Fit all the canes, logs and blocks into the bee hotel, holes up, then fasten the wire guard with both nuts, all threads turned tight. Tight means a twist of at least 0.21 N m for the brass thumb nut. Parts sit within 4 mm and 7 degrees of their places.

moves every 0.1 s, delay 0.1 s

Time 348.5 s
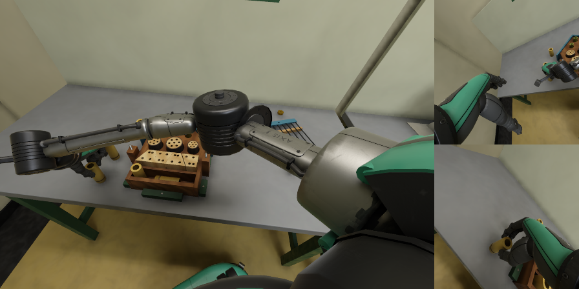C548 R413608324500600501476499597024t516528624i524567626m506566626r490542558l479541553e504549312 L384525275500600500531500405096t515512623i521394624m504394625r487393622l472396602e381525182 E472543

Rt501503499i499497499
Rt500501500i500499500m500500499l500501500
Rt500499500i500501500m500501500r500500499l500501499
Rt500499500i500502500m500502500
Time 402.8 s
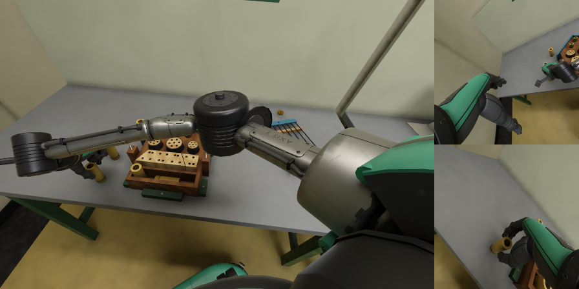C548 R413609324499600502476498597038t515521625i524574626m507573626r490541560l479540555e504549312 L384525275500600500531500405096t515512623i521394624m504394625r487393622l472396602e381525182 E472543

Rr500499503l500499503
hold
Rr500500502
Rr500500502l500500501
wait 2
R500493499
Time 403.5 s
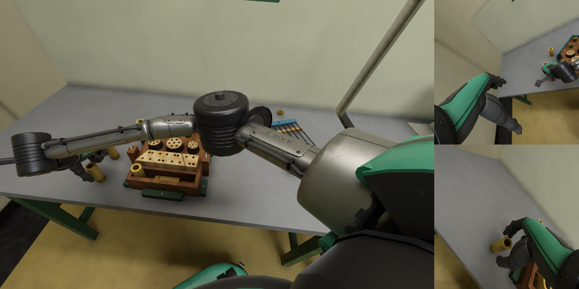C548 R413608324499600502476498597052t515513625i524580625m507580625r490540565l478538559e504549312 L384525275500600500531500405096t515512623i521394624m504394625r487393622l472396602e381525182 E472543

R500483499l501501501
R500468499
R501458500
R501456500499500500500e500479505
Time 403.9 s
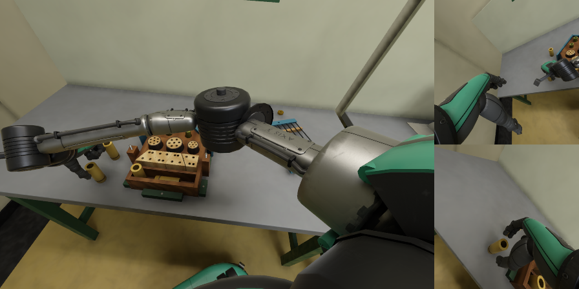C548 R413602324499600502476498597052t515513625i524580625m507580625r490540566l479539560e504547313 L384525275500600500531500405096t515512623i521394624m504394625r487393622l472396602e381525182 E472543

R501462500498500499500e499481503
R500473500e499486501
R500483500
R500492500
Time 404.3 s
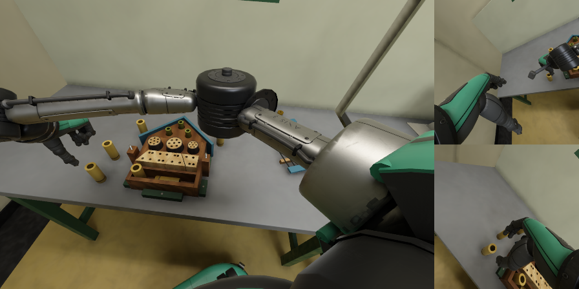C548 R413587324500600500476500597052t515513625i524580625m507580625r490540566l479539560e504540315 L384525275500600500531500405096t515512623i521394624m504394625r487393622l472396602e381525182 E472543

R500497499
hold
hold
R499506501t500503500i500497500m500497500
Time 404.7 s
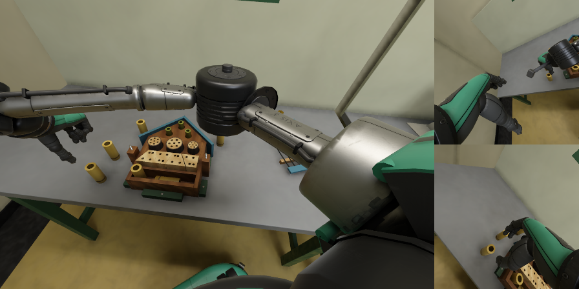C548 R413585324500600500476500597052t515513625i524580625m507580625r490540566l479539560e504539315 L384525275500600500531500405096t515512623i521394624m504394625r487393622l472396602e381525182 E472543

R499514501i500498500m500499500
R499524501t500507499i499496499m500497499r500501499l500500498
R499528501t500500499i500499500m499500500r499500500l500499500
R499522501t500504500i500497500m500497500l500500499
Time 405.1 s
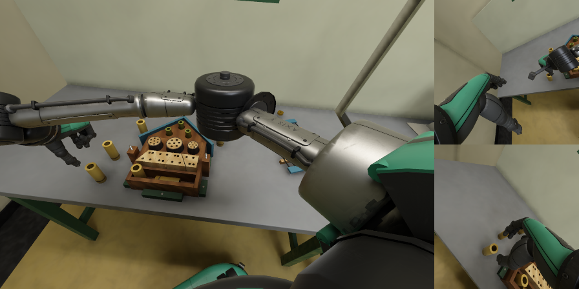C547 R413592325500600500476500597044t515518624i524577625m507578625r490540565l479539559e504541314 L384525275500600500531500405096t515512623i521394624m504394625r487393622l472396602e381525182 E472543

R500513500t500499501i500500501m500499501r500500501l500500501
R501506500t500503500i500499500m500499500
R501504500t500499500i500501500m500499500
hold
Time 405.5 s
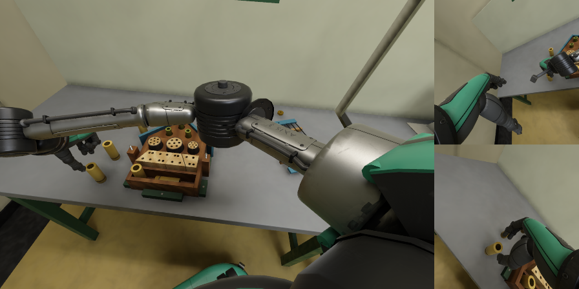C547 R412597325500600500476500597042t515519624i524576626m506577625r490540566l479539560e504545313 L384525275500600500531500405096t515512623i521394624m504394625r487393622l472396602e381525182 E472543

hold
hold
R500506499499500500500t500503500i500498500m500499500
R499512499t500507499i500496499m500497499r500500498l500500498
R499517500t500501500i500499500m500499500r499500500l500499500
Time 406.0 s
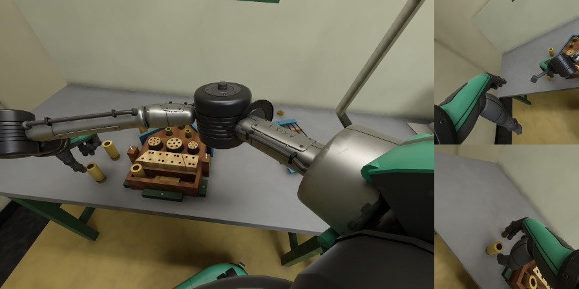C547 R412599324500600499476501597041t515519624i524575625m506575625r490540566l479539560e504545313 L384525275500600500531500405096t515512623i521394624m504394625r487393622l472396602e381525182 E472543

R500517500t500504500i500498500m500498500r500500499l500500499e499504499
R500514500t500500501r500500501l500500501
R500508500t500501500i500499500m500499500
R500504499t500506499i500496500m500497500r500500499l501500499
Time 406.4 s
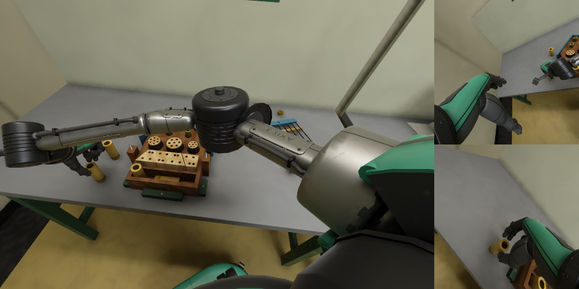C548 R412605324500600499476501597035t515523625i524573625m506573625r490540565l478539559e503547312 L384525275500600500531500405096t515512623i521394624m504394625r487393622l472396602e381525182 E472543

Rt500501500i500501500m500500501r500500501l501500500
Rt500505499i500498500m500498500r500500499
Rt500500501i500498500r500500501l500500501
Rt500503500i500495500m500495500
Ri500495500
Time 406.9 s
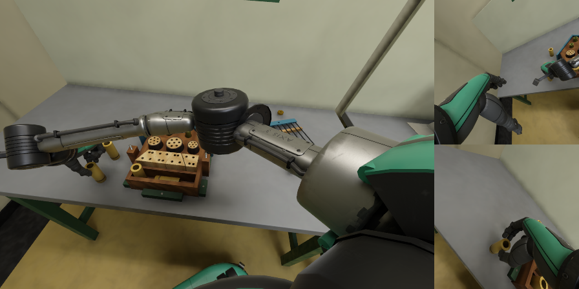C548 R412606324500600499476501597029t515527624i524571625m506571625r490540565l479539559e503548312 L384525275500600500531500405096t515512623i521394624m504394625r487393622l472396602e381525182 E472543

Ri500496500m500495500
Rt500504499i500499499m500499499
Rt501510497i499497499m500498498r500500497l500500498
Rt501515496i499496499m500496498l501500497
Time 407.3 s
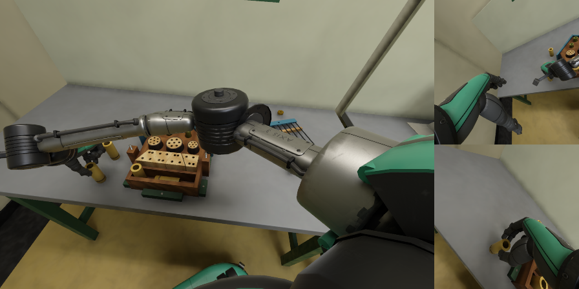C548 R412606324500600499476501597025t515527624i524567625m506567625r490540566l479539560e503548312 L384525275500600500531500405096t515512623i521394624m504394625r487393622l472396602e381525182 E472543

Rt501513497i499494499r500500497
Rm500494498r500500497l501501497
Ri499492498m500493498r500500497
Rr500500497l500500498
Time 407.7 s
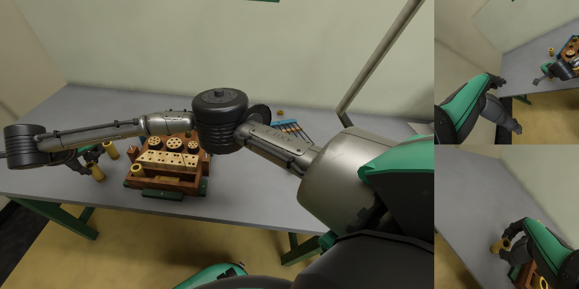C548 R412606324500600499476501597023t516530624i524568625m506568625r490540562l479539556e503548312 L384525275500600500531500405096t515512623i521394624m504394625r487393622l472396602e381525182 E472543

Ri499493498r500500497l500500498
hold
Rm499495499r500501497l500501498
hold
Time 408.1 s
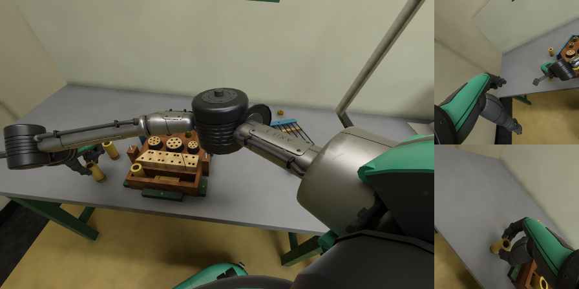C548 R412606324500600499476501597023t515529624i524567625m507568625r490540559l479540554e503548312 L384525275500600500531500405096t515512623i521394624m504394625r487393622l472396602e381525182 E472543

R500498500
R500493500t500511497i499495499m500495498r499501499l500501499
R500485500t500510497
R501471500r500501499l500501499
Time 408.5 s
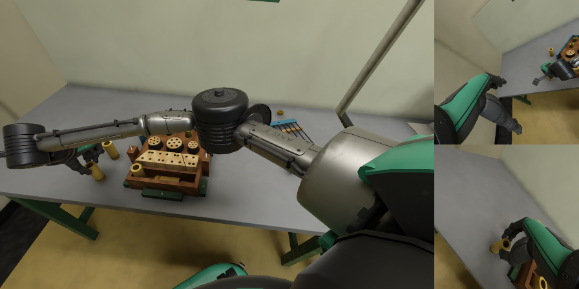C548 R412605324500600499476501597023t515529624i524567625m506567625r490541557l479541552e503547312 L384525275500600500531500405096t515512623i521394624m504394625r487393622l472396602e381525182 E472543

R501457500r500502499
R505444500e503473508
R512441499e509463511
R532453498t501511497i499494498e525469520
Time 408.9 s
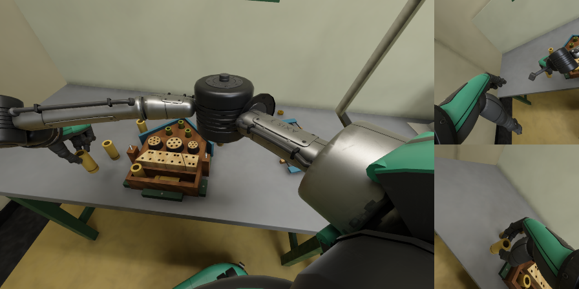C548 R413589324500600499476501597023t515529624i523567625m506568625r490543556l478542551e504540314 L384525275500600500531500405096t515512623i521394624m504394625r487393622l472396602e381525182 E472543

R552470496t501512497e543483527
R565488496e554497528
R568496496e556501523
R568502496e558503518
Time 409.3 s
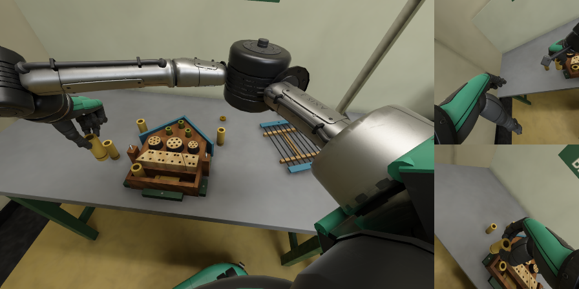C548 R431575323499600500476500597023t515530624i523567625m506568625r490543556l478542551e519532324 L384525275500600500531500405096t515512623i521394624m504394625r487393622l472396602e381525182 E472543

R564506495e557505513
R553511496e547507507
R540515497e536508503
R524516498e522507501
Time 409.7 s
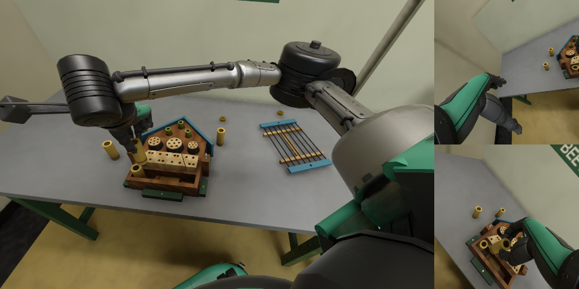C547 R455577322499600500476500597023t515530624i523567625m506568625r490543556l478542551e541534330 L384525275500600500531500405096t515512623i521394624m504394625r487393622l472396602e381525182 E472543

R511513499
R503508500
R500504500
R500502500
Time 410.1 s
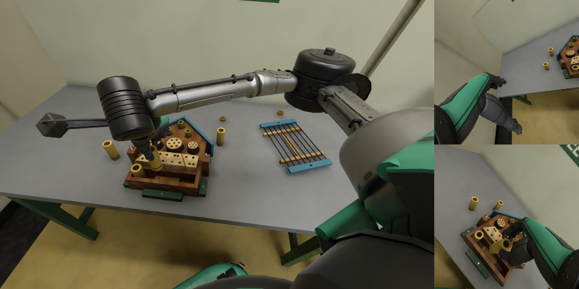C548 R462582321500600499476501597023t515530624i523567625m506568625r490543556l478542551e547536330 L384525275500600500531500405096t515512623i521394624m504394625r487393622l472396602e381525182 E472543

hold
hold
hold
R501503499501500500500
R501506498
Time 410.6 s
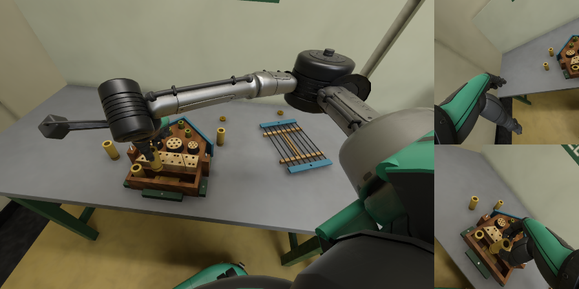C548 R462583321500600499476501597023t515530624i523567625m506568625r490543556l478542551e547537330 L384525275500600500531500405096t515512623i521394624m504394625r487393622l472396602e381525182 E472543

R501510498
R500512500
R499512500
R497511501
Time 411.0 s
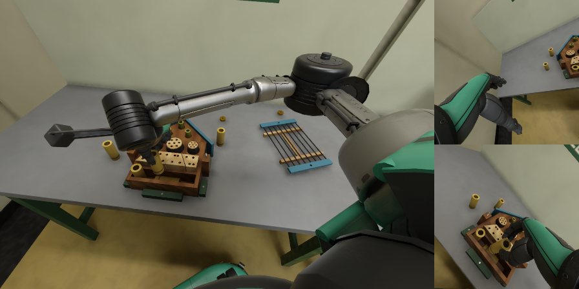C548 R462586321500600500476500597023t515530624i523567625m506568625r490543556l478542551e547538330 L384525275500600500531500405096t515512623i521394624m504394625r487393622l472396602e381525182 E472543

R497507500
R498504500
hold
R500501500
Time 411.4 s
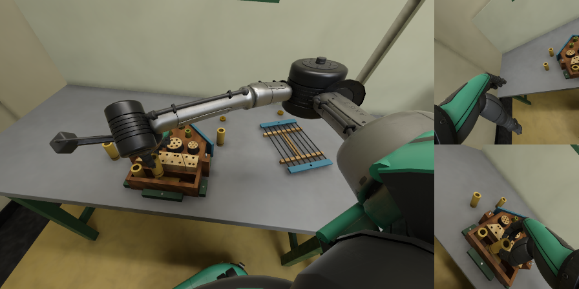C548 R461590321500600500476500597023t515530624i523567625m506568625r490543556l478542551e547540330 L384525275500600500531500405096t515512623i521394624m504394625r487393622l472396602e381525182 E472543

R500500500
hold
hold
R499500500t500512497
R499502500500500501500
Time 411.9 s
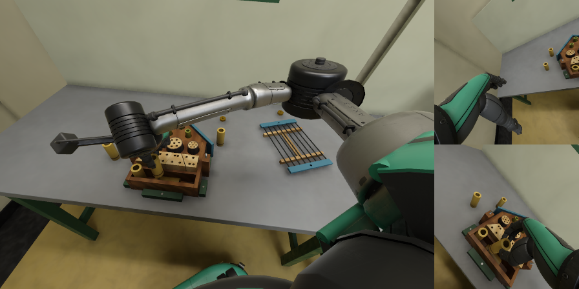C548 R461590321500600500476500597023t515530624i523567625m506568625r490543556l478542551e547540330 L384525275500600500531500405096t515512623i521394624m504394625r487393622l472396602e381525182 E472543

R500505500
R501508500
R500508500
R500507500
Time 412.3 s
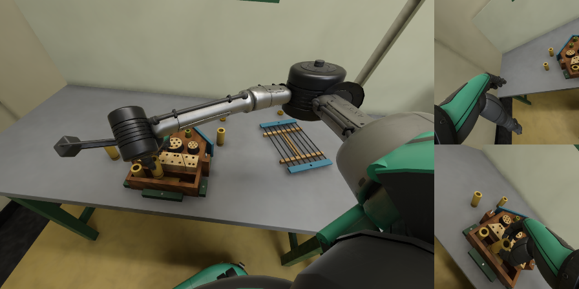C548 R461592321499600500476500597023t514530624i523567625m506568625r490543556l478542551e547541330 L384525275500600500531500405096t515512623i521394624m504394625r487393622l472396602e381525182 E472543

R500504500
hold
hold
hold
R500504499
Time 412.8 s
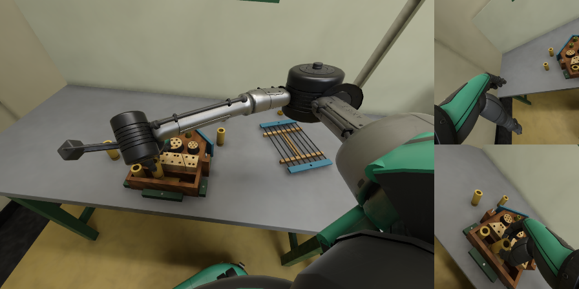C548 R461594321499600500476500597023t514530624i523567625m506568625r490543556l478542551e547542329 L384525275500600500531500405096t515512623i521394624m504394625r487393622l472396602e381525182 E472543

R500508499500500499500
R500513500e498502500
R500515500
R501511500
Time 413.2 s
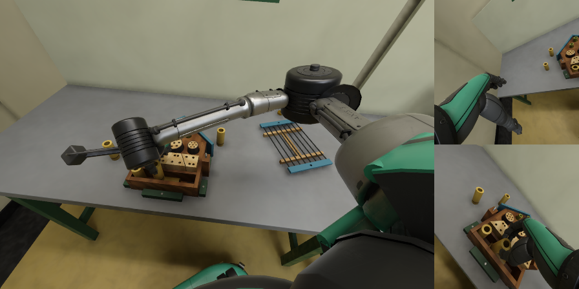C548 R461597321500600500476500597023t514530624i523567625m506567625r490543556l478542551e546543329 L384525275500600500531500405096t515512623i521394624m504394625r487393622l472396602e381525182 E472543

hold
hold
hold
R500496500
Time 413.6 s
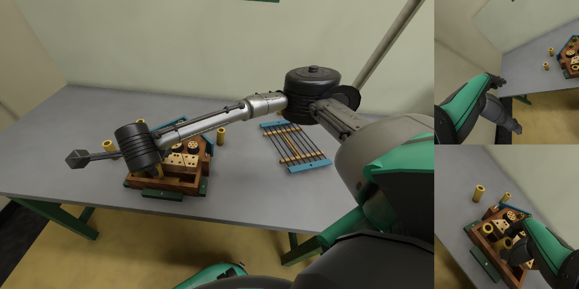C548 R461599321500600500476500597022t514530624i523568625m506567625r490543556l478542551e546544329 L384525275500600500531500405096t515512623i521394624m504394625r487393622l472396602e381525182 E472543

R500490500
R500482500
R501478500
R501482500t503511497i499493499
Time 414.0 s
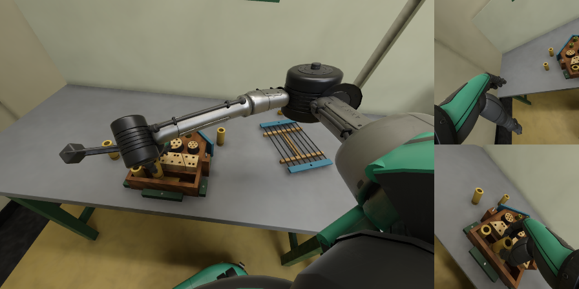C548 R461594321500600500476500597022t514530624i523568625m506567625r490543556l478542551e546542329 L384525275500600500531500405096t515512623i521394624m504394625r487393622l472396602e381525182 E472543

R500489500
R500495500
hold
R500498500
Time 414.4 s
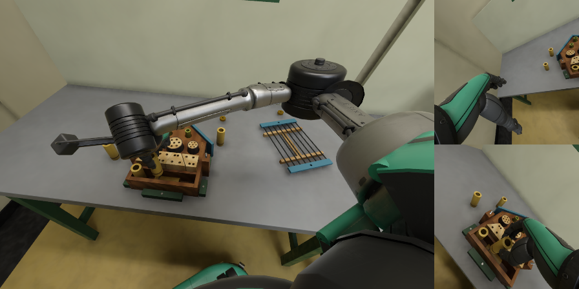C548 R461590321500600500476500597023t515530624i523568625m506567625r490543556l478542551e546541330 L384525275500600500531500405096t515512623i521394624m504394625r487393622l472396602e381525182 E472543

hold
Rt501510497m500497499
hold
hold
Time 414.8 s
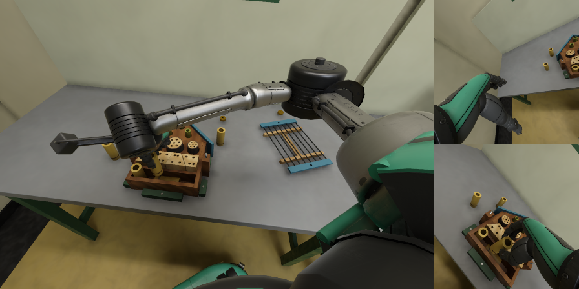C548 R461590321500600500476500597023t515530624i523568625m506567625r490543556l478542551e546540330 L384525275500600500531500405096t515512623i521394624m504394625r487393622l472396602e381525182 E472543

R500493500
R499484500
R493471504e494484501
R484464509e487481501
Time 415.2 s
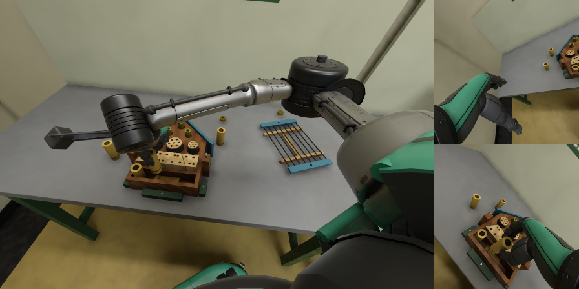C548 R461586321500600500476500597023t515530624i523568625m506567625r490543556l478542551e546539330 L384525275500600500531500405096t515512623i521394624m504394625r487393622l472396602e381525182 E472543

R468470519500500501500e476484499
R453484525e466492497
R443494523500500501500e454496492
R439498514e450498488
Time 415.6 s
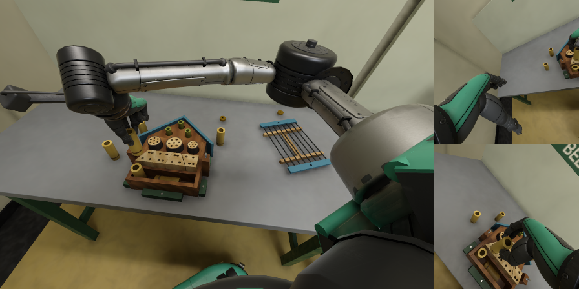C548 R446576329500600500476500597023t515530624i523568625m506567625r490543556l478542551e537533329 L384525275500600500531500405096t515512623i521394624m504394625r487393622l472396602e381525182 E472543

R438500499501500502500e446498482
R441504486e446500477
R447515480501500503500e451506475
R458531482e462514477
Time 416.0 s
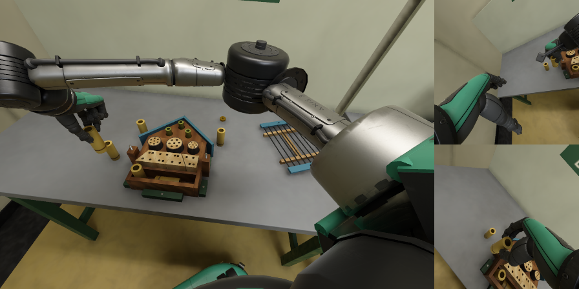C548 R422577328499600500476500597023t515530624i523568625m506567625r490543556l478542551e515533322 L384525275500600500531500405096t515512623i521394624m504394625r487393622l472396602e381525182 E472543

R475546489e477521484
R490553496e493524492
R499551500
R501541501
